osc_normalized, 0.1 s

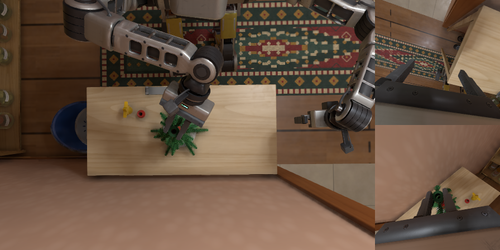R 481 -115 1111, 62 -41 -67, -55 -84 0, 26. L 476 318 923, 0 0 -100, 0 -100 0, 110. Camera 478 -62 1836, -1 -2 -100, 7 100 -3

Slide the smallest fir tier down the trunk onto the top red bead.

[0.000, -0.001, -0.038, 0.000, 0.000, 0.000, 0.98, 0.000, 0.000, 0.000, 0.000, 0.000, 0.000, -1.00]
